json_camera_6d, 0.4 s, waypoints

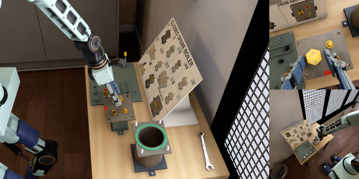R -73 25 1149, 29 65 71, 16 70 -70, 52. Base. Camera 1735, 5 -71 -70
{"arm": {"position": [-0.073, 0.025, 1.149], "rotation": [0.946, -0.310, -0.099, 0.156, 0.698, -0.699], "gripper": 0.052}, "base": [0.000, 0.000, 0.000]}

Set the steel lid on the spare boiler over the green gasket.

{"arm": {"position": [-0.073, 0.033, 1.157], "rotation": [0.943, -0.317, -0.098, 0.162, 0.698, -0.697], "gripper": 0.052}, "base": [0.000, 0.000, 0.000]}
